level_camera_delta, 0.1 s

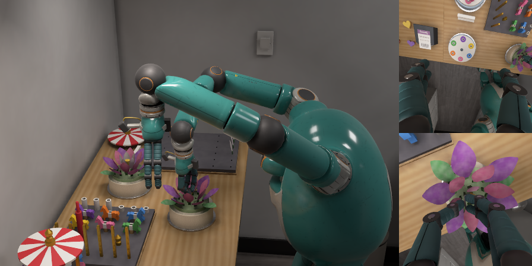R -57 1016 1615, 5 99 16, 42 -16 89, 0, tips 0 -10 146, 12 7 147, -12 8 147. L -121 708 1228, 0 100 -1, 2 1 100, 126, tips 0 75 145, 12 -74 147, -12 -74 147. Base. Camera 1148, -1 45 89, 100 2 0

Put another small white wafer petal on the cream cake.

R499501500498500498499t500506498i500495498m500496499 L500500500 B500500500
